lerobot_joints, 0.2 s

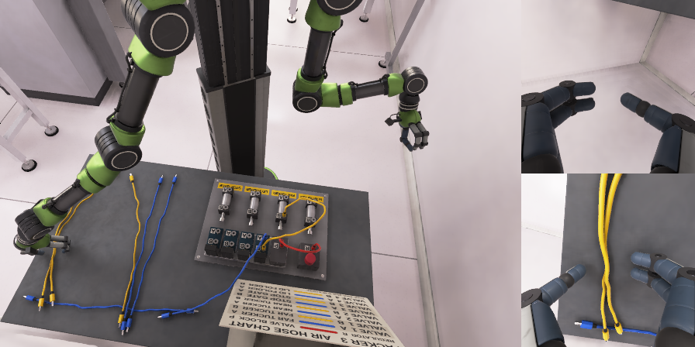R joints 80 28 42 -22 -34 -147, 160 -804 15, 0 0 -100, 16 99 0, 58, tips 0 -38 136, 12 37 137, -12 37 137. L joints 63 -9 120 20 -99 -74, 384 478 245, 87 -17 -47, -44 21 -88, 31, tips 0 24 129, 12 -24 130, -12 -24 130. Torso joints 779. Base. Camera 711 -266 1073, -46 22 -86, 39 92 2
{"right_j1.pos": 80.0, "right_j2.pos": 28.1, "right_j3.pos": 42.5, "right_j4.pos": -21.9, "right_j5.pos": -34.1, "right_j6.pos": -146.8, "right_grip.pos": 46, "right_thumb_x.pos": 0.0, "right_thumb_y.pos": -37.7, "right_thumb_z.pos": 136.3, "right_index_x.pos": 11.5, "right_index_y.pos": 37.2, "right_index_z.pos": 137.3, "right_middle_x.pos": -11.5, "right_middle_y.pos": 37.2, "right_middle_z.pos": 137.3, "left_j1.pos": 63.4, "left_j2.pos": -8.8, "left_j3.pos": 119.6, "left_j4.pos": 20.2, "left_j5.pos": -99.2, "left_j6.pos": -73.6, "left_grip.pos": 24, "left_thumb_x.pos": 0.0, "left_thumb_y.pos": 24.2, "left_thumb_z.pos": 129.4, "left_index_x.pos": 11.5, "left_index_y.pos": -23.5, "left_index_z.pos": 130.2, "left_middle_x.pos": -11.5, "left_middle_y.pos": -23.5, "left_middle_z.pos": 130.2, "t1.pos": 779.3, "forward.pos": 0.0, "left.pos": 0.0, "turn_left.pos": 0.0}

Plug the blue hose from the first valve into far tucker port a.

{"right_j1.pos": 80.0, "right_j2.pos": 27.6, "right_j3.pos": 43.8, "right_j4.pos": -21.4, "right_j5.pos": -34.8, "right_j6.pos": -147.3, "right_grip.pos": 53, "right_thumb_x.pos": 0.0, "right_thumb_y.pos": -43.7, "right_thumb_z.pos": 144.3, "right_index_x.pos": 11.5, "right_index_y.pos": 44.3, "right_index_z.pos": 146.3, "right_middle_x.pos": -11.5, "right_middle_y.pos": 44.2, "right_middle_z.pos": 146.3, "left_j1.pos": 63.4, "left_j2.pos": -8.8, "left_j3.pos": 119.6, "left_j4.pos": 20.2, "left_j5.pos": -99.3, "left_j6.pos": -73.6, "left_grip.pos": 25, "left_thumb_x.pos": 0.0, "left_thumb_y.pos": 24.4, "left_thumb_z.pos": 129.5, "left_index_x.pos": 11.5, "left_index_y.pos": -23.8, "left_index_z.pos": 130.3, "left_middle_x.pos": -11.5, "left_middle_y.pos": -23.8, "left_middle_z.pos": 130.3, "t1.pos": 779.3, "forward.pos": -0.1, "left.pos": 0.0, "turn_left.pos": 0.0}
